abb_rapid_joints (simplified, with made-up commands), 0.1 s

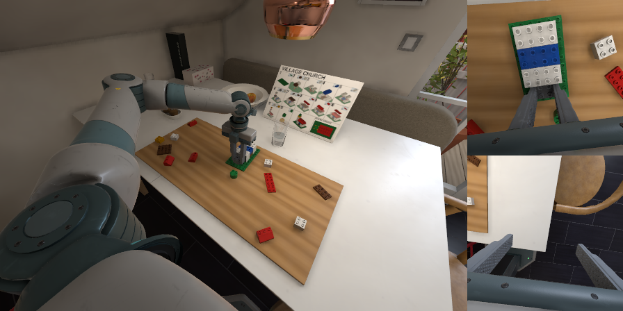R joints 136 60 -106 125 -58 98 -116, 419 -311 331, 0 0 -100, 0 -100 0, 128. L joints 90 61 -101 108 87 -80 53, 560 378 36, 0 0 -100, 11 -99 0, 31. Torso joints 596. Base. Head 38 43. Camera 118 51 576, 57 45 -69, 62 -78 0
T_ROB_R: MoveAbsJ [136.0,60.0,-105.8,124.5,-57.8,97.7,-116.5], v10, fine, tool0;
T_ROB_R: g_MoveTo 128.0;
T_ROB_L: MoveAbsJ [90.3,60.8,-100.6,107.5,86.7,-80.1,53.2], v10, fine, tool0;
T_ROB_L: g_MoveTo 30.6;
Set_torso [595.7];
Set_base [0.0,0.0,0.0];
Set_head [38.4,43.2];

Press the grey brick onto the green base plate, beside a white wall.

T_ROB_R: MoveAbsJ [135.9,59.8,-105.8,124.3,-57.8,97.7,-116.5], v10, fine, tool0;
T_ROB_L: MoveAbsJ [89.2,60.6,-100.9,107.1,86.1,-79.2,53.1], v60, fine, tool0;
T_ROB_L: g_MoveTo 0.0;
